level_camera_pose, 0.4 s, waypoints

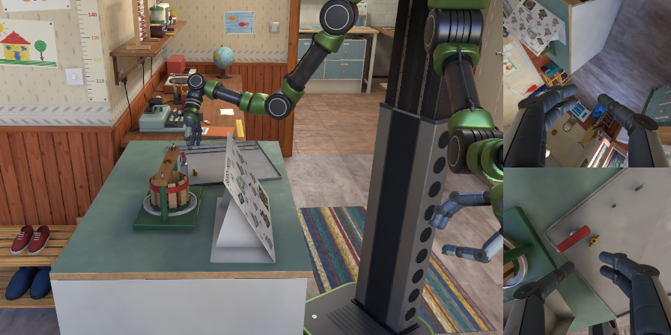R -225 639 1720, 0 100 1, 28 -1 96, 36, tips 0 -27 145, 12 25 146, -12 26 146. L 330 396 653, -67 64 37, 13 59 -80, 30, tips 0 24 145, 12 -23 147, -12 -23 147. Base. Camera 790, 1 39 92, 100 -2 0
R444660680500600501528499596036t500500500i500500500m500500500 L583599413433564537513559420030t500500500i500500500m500500500 B500500500

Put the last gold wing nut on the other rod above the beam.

R446687684500600500521500598036 L582599413433564537513559420030
